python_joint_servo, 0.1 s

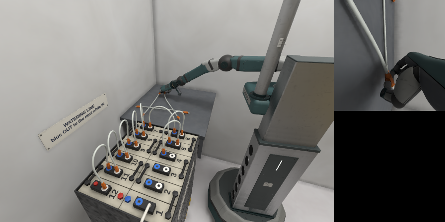R joints -67 88 39 -3 -53, 398 751 864, 62 24 -74, -29 96 6, 2, tips 18 34 106, 18 58 108, 7 45 62. Torso joints 744. Base. Camera -823 465 1479, 82 18 -54, 21 -98 -1
arm.servo_j([-1.170, 1.529, 0.681, -0.048, -0.929])
arm.gripper.move(0.002)
arm.move_thumb(0.018, 0.034, 0.106)
arm.move_index(0.018, 0.058, 0.108)
arm.move_middle(0.007, 0.045, 0.062)
torso.move(0.744)
base.move(0.000, 0.000, 0.000)

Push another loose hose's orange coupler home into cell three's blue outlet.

arm.servo_j([-1.165, 1.457, 0.807, -0.166, -0.793])
arm.gripper.move(0.000)
arm.move_thumb(0.019, 0.044, 0.101)
arm.move_index(0.020, 0.047, 0.102)
